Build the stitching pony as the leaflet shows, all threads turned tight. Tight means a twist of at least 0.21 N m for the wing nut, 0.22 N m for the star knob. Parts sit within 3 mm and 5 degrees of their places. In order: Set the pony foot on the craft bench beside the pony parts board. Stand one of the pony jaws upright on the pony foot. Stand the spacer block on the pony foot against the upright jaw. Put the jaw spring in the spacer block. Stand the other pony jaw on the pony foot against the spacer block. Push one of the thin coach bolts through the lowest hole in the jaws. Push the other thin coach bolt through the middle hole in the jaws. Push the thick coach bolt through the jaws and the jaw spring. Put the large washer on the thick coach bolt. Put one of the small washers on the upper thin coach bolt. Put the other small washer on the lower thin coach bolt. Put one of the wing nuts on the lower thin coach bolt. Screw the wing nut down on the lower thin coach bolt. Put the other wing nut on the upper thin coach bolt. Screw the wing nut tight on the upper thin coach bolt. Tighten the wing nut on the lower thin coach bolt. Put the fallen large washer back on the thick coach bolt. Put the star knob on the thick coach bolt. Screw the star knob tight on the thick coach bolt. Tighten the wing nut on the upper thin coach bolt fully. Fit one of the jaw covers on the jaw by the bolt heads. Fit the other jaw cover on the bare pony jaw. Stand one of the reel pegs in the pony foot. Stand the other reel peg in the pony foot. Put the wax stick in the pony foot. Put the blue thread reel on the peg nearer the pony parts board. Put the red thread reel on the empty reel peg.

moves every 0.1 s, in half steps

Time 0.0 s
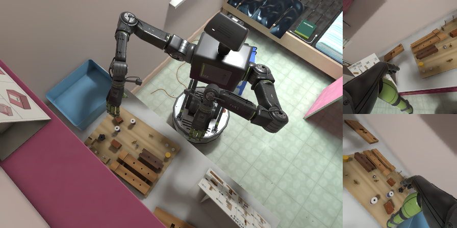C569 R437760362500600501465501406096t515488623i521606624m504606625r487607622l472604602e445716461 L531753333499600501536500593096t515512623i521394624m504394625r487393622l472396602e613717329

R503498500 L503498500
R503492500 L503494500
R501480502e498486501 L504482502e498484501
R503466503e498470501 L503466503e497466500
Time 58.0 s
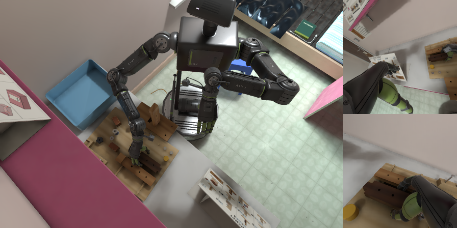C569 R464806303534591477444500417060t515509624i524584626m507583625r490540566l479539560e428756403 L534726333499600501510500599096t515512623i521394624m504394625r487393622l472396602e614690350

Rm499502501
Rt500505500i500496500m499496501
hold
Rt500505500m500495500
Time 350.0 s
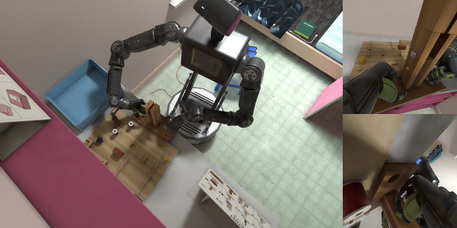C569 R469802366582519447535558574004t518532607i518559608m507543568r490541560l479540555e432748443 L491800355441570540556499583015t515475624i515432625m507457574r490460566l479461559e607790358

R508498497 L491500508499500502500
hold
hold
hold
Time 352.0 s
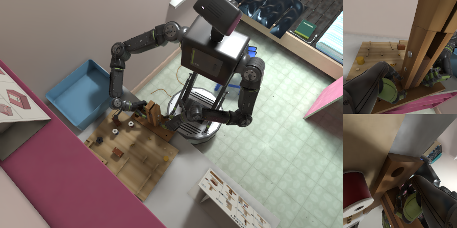C569 R473802364583519448533558574004t518532606i518559608m507543568r490541560l479540555e432749440 L490800356441570540556499583015t515475624i515432625m507457574r490460566l479461559e606790359

Rt500499500i500501500
Rt500497501i500503500
Rt500495501i500505500 Li501500500
Rt499491501i499510500m500500502r500500502l500500502
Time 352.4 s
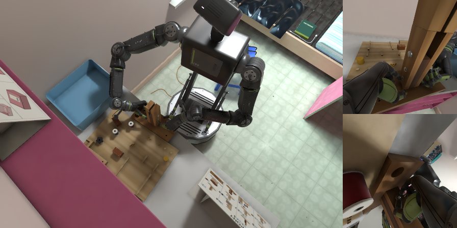C569 R473802364583519448533558574008t518530606i518563608m507543568r490541560l479540555e432749440 L490800356441570540556499583015t515475624i515432625m507457574r490460566l479461559e606790359

Rt499489501m500500504r500499503l500499502
Rt499489502i499505500m500500505r500499504l500499503
R504496498t499492500r500499503
Rm500500503r500500502 L507496498i500499500
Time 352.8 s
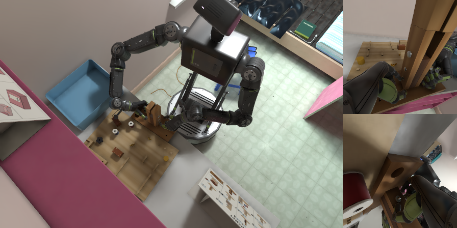C569 R473802364583519448533558574021t516521606i517570608m507543573r490540564l478539558e432749441 L490800356441570540555499583015t515475624i515432625m507457574r490460566l479461559e606790359

Rr500500502l501500502 L518496491
R491494508t501499500 L516498490
R473492519 L510498495
R462488526t501504500 Li500501500
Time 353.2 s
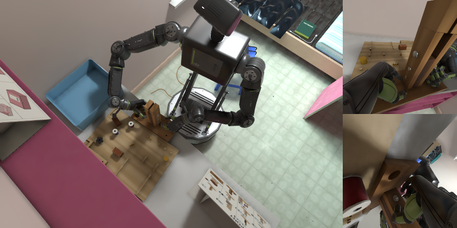C569 R469801367583519448533558574023t517519606i517570608m507543574r490540566l479539559e432748442 L492800354441570540556499583015t515475624i515432625m507457574r490460566l479461559e609790358

R464484527t500505500
R477486517t500505500
hold
hold
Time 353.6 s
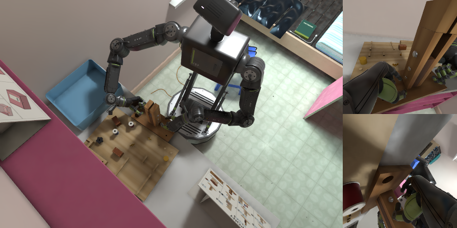C569 R465799370583519448533558574018t517524606i517570608m507543574r490540566l479539559e431747445 L492800354441570540556499583015t515475624i516432625m507457574r490460566l479461559e609790358

R503498500
hold
hold
Rt500500501i500501501
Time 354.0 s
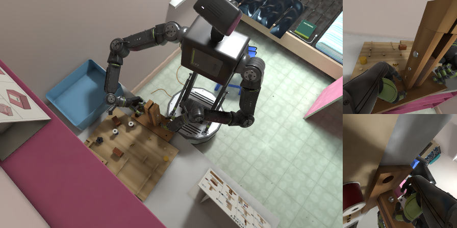C569 R465799370583519448533558574018t517524606i517570608m507543574r490540566l479539559e431747445 L492800354441570540556499583015t515475624i516432625m507457574r490460566l479461559e609790358

Rt500496508i498507509
Rt502483516i497520516
Rt499472516i498527514
Rt499469509i500526506
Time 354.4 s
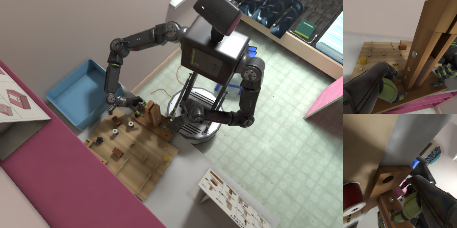C569 R465799370583519448533558574051t518503624i514594625m507543574r490540566l479539559e431747445 L492800354441570540556499583015t515475624i516432625m507457574r490460566l479461559e609790358

Rt498480502
Rt498491499i501507499
Rt499497499
hold
hold
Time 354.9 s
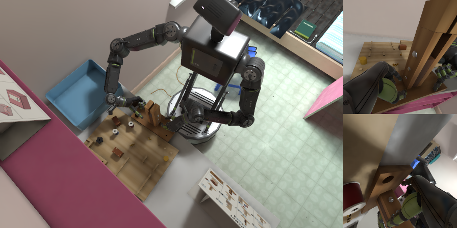C569 R465799370583519448533558574071t516488623i515605624m507543574r490540566l479539559e431747445 L492800354441570540556499583015t515475624i516432625m507457574r490460566l479461559e609790358

R500492500496494505500t500514501i500490501 L530490499
R497486500491486511500t500517501i500489501 L558482497e554484486
R493480499487480515500i500487501e495480488 L580474495e577474484
R490476499486476517500t499512500i500487500 L588470496
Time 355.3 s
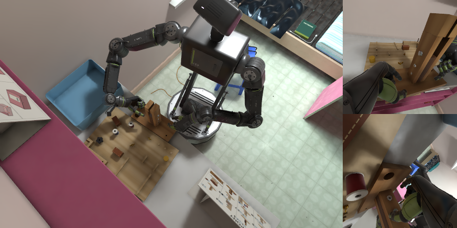C569 R463796370587523456520566573048t516505624i515592625m507543574r490540566l479539559e430744444 L505795353441570540555500583015t515475624i516432625m507457574r490460566l479461559e619787356

R486472498484476518500t499515500i500486500 L576472497
R483472499484474518500t500515500i500488500 L554480499
R480470499484474518500t500512500i500488500 L528490501
R480468499484476518500t500509500i500488500 L510496501
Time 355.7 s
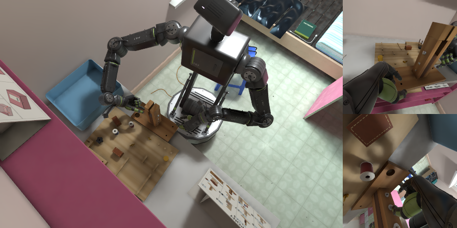C569 R459791370590530470497575566024t515521624i515576625m507543574r490540566l479539559e429740441 L515792352441570540555500583015t515475624i516432625m507457574r490460566l479461559e631781355

R482466500484476518500t500508500i500488500
R485464503484476518500t500508500i500489500
R489460504484476518500t500501500i500498500
R492458506483474517500t501506499i501493499m500500497r500500498l500501498
